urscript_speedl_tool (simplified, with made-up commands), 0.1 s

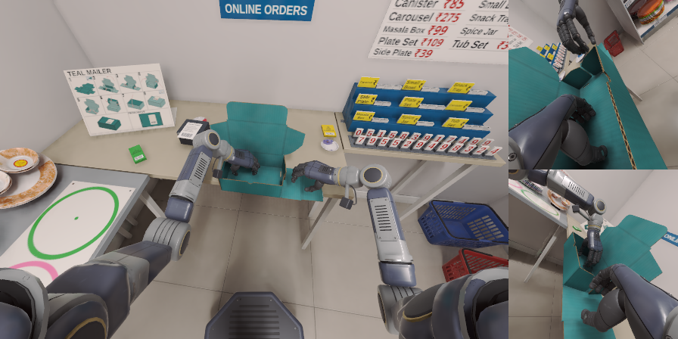R 171 552 394, -30 93 21, -78 -37 51, 41, tips 15 19 124, 21 75 126, 4 75 125, -12 75 121, -27 77 109. L -39 603 488, 0 98 19, -100 2 -10, 58, tips 15 -10 124, 20 -83 125, 4 -82 125, -13 -83 122, -28 -86 109. Base. Head 0 50. Camera 1471, 0 77 64, 100 0 0

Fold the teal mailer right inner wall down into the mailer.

right: speedl(in_tool([0.081, -0.118, -0.009, -0.38, -0.21, 0.51]), a=5)
right: rq_move(144)
right: set_thumb([0.000, 0.000, 0.000])
right: set_index([0.000, 0.000, 0.000])
right: set_middle([0.000, 0.000, 0.000])
right: set_ring([0.000, 0.000, 0.000])
right: set_little([0.000, 0.000, 0.000])
left: speedl(in_tool([0.000, 0.000, 0.000, 0.00, 0.00, 0.00]), a=5)
left: rq_move(142)
left: set_thumb([0.005, 0.014, 0.002])
left: set_index([0.000, 0.000, 0.000])
left: set_middle([0.000, 0.000, 0.000])
left: set_ring([0.000, 0.000, 0.000])
left: set_little([0.000, 0.000, 0.000])
set_base([0.000, 0.000, 0.00])
set_head([0.00, 0.00])
